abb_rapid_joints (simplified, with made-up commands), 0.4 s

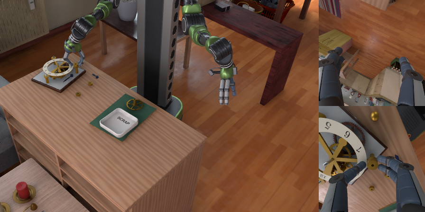R joints -10 -4 100 -33 -74 -121, 481 -209 885, -1 0 -100, -70 72 1, 26, tips 0 -22 144, 12 20 146, -12 21 146. L joints 41 35 73 -29 -110 -44, 531 686 1057, 33 34 -88, -94 6 -33, 126, tips 0 75 145, 12 -74 147, -12 -74 147. Torso joints 746. Base. Camera 1766 920 2073, -68 -31 -67, -46 89 4
T_ROB_R: MoveAbsJ [-9.8,-3.8,99.8,-33.2,-74.1,-121.3], v10, fine, tool0;
T_ROB_R: g_MoveTo 25.5;
T_ROB_R: Set_thumb [0.0,-22.0,144.3];
T_ROB_R: Set_index [11.5,20.3,146.0];
T_ROB_R: Set_middle [-11.5,21.0,146.3];
T_ROB_L: MoveAbsJ [40.9,35.3,73.4,-29.2,-110.1,-43.7], v10, fine, tool0;
T_ROB_L: g_MoveTo 126.1;
T_ROB_L: Set_thumb [0.0,75.2,145.4];
T_ROB_L: Set_index [11.5,-74.1,146.5];
T_ROB_L: Set_middle [-11.5,-74.1,146.5];
Set_torso [746.5];
Set_base [0.0,0.0,0.0];

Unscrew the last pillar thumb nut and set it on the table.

T_ROB_R: MoveAbsJ [-10.9,5.7,89.1,-38.4,-107.6,-75.8], v150, fine, tool0;
T_ROB_R: g_MoveTo 19.4;
T_ROB_R: Set_thumb [0.0,-19.0,145.5];
T_ROB_R: Set_index [11.5,17.3,146.0];
T_ROB_R: Set_middle [-11.5,17.0,146.3];
T_ROB_L: MoveAbsJ [41.0,35.3,73.5,-29.2,-110.1,-43.8], v10, fine, tool0;
Set_base [0.0,0.1,0.0];
